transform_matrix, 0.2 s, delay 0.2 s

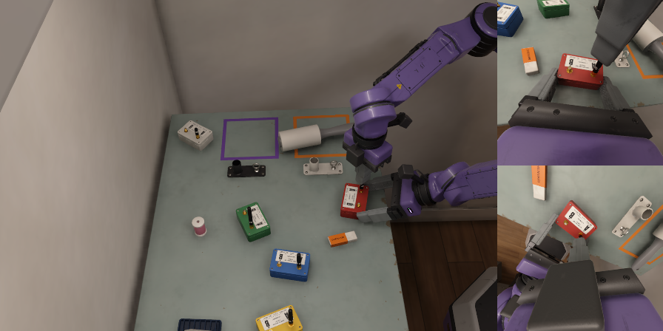R 586 -64 884, 1 0 -100, 67 -74 0, 0. L 575 -42 821, 85 -15 -51, -17 -98 -1, 79. Base. Camera 703 693 1815, 12 -64 -76, -99 -8 -8
right matrix: 0.739 0.673 0.007 0.586 0.673 -0.739 0.002 -0.064 0.007 0.004 -1.000 0.884; gripper: 0.000
left matrix: 0.500 -0.174 0.848 0.575 -0.095 -0.985 -0.147 -0.042 0.861 -0.007 -0.509 0.821; gripper: 0.079
base: 0.000 0.000 0.000

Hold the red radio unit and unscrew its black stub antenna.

right matrix: 0.734 0.680 0.001 0.586 0.680 -0.734 0.003 -0.064 0.002 -0.001 -1.000 0.871
left matrix: 0.501 -0.175 0.848 0.575 -0.094 -0.985 -0.147 -0.042 0.860 -0.006 -0.510 0.821; gripper: 0.069
